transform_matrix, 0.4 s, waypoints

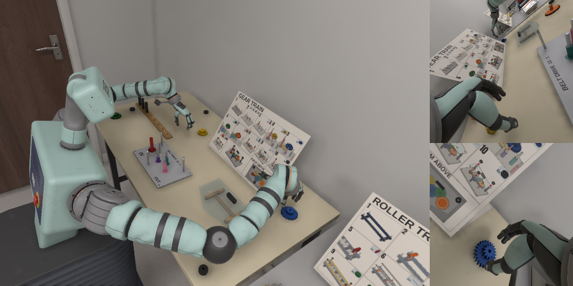R 705 -388 72, 0 0 -100, 100 1 0, 47, tips 13 10 105, 20 69 105, 5 69 106. L 598 205 94, -1 -3 -100, -53 84 -2, 47, tips 13 -9 105, 20 -69 106, 5 -69 106. Base. Camera 58 -768 807, 49 65 -59, 82 -56 7
right matrix: -0.014 1.000 -0.002 0.705 1.000 0.014 0.003 -0.388 0.003 -0.002 -1.000 0.072; gripper: 0.047; thumb: 0.013 0.010 0.105; index: 0.020 0.069 0.105; middle: 0.005 0.069 0.106
left matrix: -0.845 -0.535 -0.014 0.598 -0.534 0.845 -0.029 0.205 0.027 -0.017 -0.999 0.094; gripper: 0.047; thumb: 0.013 -0.009 0.105; index: 0.020 -0.069 0.106; middle: 0.005 -0.069 0.106
base: 0.000 0.000 0.000

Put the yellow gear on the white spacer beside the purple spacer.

right matrix: 0.062 0.998 0.002 0.720 0.998 -0.062 0.000 -0.392 0.000 0.002 -1.000 0.052; thumb: 0.013 0.009 0.105; index: 0.020 0.069 0.106; middle: 0.005 0.069 0.105
left matrix: -0.654 -0.757 -0.003 0.656 -0.757 0.654 -0.012 0.212 0.011 -0.006 -1.000 0.082
